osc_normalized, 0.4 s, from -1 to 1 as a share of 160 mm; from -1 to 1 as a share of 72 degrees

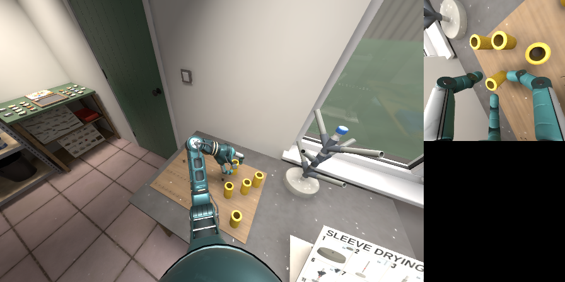R 550 -34 175, 22 -47 -86, -6 87 -49, 52, tips 0 -33 152, 30 18 152, -30 17 152. Base. Head 8 43. Camera 112 11 731, 72 10 -68, 14 -99 0

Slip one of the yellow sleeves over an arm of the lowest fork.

[-0.169, 0.377, -0.316, -0.171, 0.440, 0.167, 0.30, 0.000, 0.000, 0.000, 0.000, 0.000, 0.000, 0.000, 0.000, 0.000, 0.000, 0.000, 0.000, 0.000, 0.000]
